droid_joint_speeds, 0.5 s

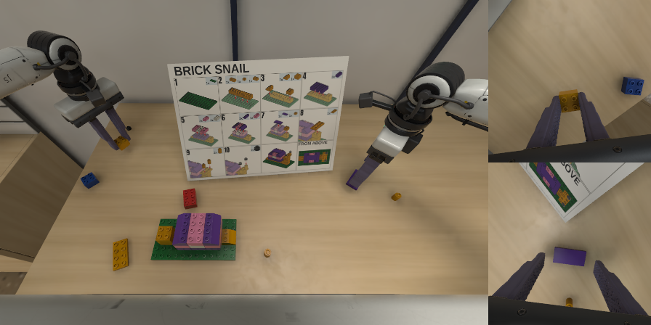R joints 74 60 -84 101 -99 84 -8, 454 -319 50, 0 0 -100, 75 -66 0, 85. L joints 78 48 -83 72 -98 85 -99, 552 362 59, 1 1 -100, -84 54 0, 30. Torso joints 322. Base. Head 0 54. Camera 143 0 521, 58 0 -81, 0 -100 0

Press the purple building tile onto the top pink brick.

[0.00, 0.00, 0.00, 0.00, 0.00, 0.00, 0.00, 0.33, -0.02, 0.31, 0.05, 1.07, -0.01, 0.12, 1.15, 1.00, 0.000, 0.000, 0.000, 0.000, 0.00, 0.00]
